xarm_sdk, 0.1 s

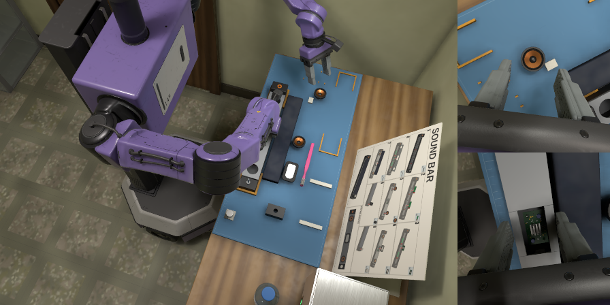R 382 62 52, 1 28 -96, 100 0 1, 56. L 502 290 102, 35 -26 -90, -60 -80 0, 56. Base. Camera 486 -544 1160, -16 40 -90, 95 31 -2
right.set_servo_cartesian([381.5, 62.4, 52.0, 179.5, -16.2, 90.0])
right.set_gripper_position(503)
left.set_servo_cartesian([501.7, 289.8, 102.0, 179.9, -25.9, -36.5])
left.set_gripper_position(506)
base.move(0.0, 0.0, 0.0)

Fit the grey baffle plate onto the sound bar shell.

right.set_servo_cartesian([381.6, 62.4, 51.8, 179.5, -16.2, 90.1])
right.set_gripper_position(622)
left.set_servo_cartesian([501.8, 289.8, 102.0, 179.9, -25.9, -36.5])
